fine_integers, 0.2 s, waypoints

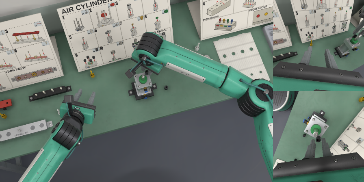R 724 5 157, 1 0 -100, 75 66 1, 19. L 685 242 191, 72 -40 -57, -49 -87 -1, 38. Camera 291 169 1373, 29 -8 -95, -28 -96 0
72408,468,15699,12927,28586,115,1876,68498,24239,19050,25073,-6679,13154,3773

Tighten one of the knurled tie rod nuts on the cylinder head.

72383,578,15247,5433,30935,108,1876,68498,24225,19070,25073,-6682,13153,3773
